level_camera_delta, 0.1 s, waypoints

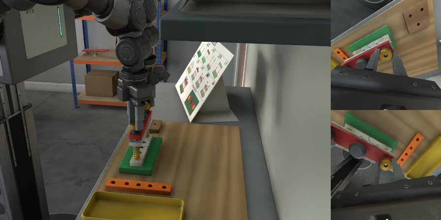R -80 424 877, 0 100 0, 55 0 -84, 30. L -58 425 1016, 0 100 0, 75 0 66, 31. Base. Camera 588, 0 40 92, 100 -1 0

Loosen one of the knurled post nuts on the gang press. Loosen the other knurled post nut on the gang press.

R501500500500556500507 L501501500500556500506 B501500500
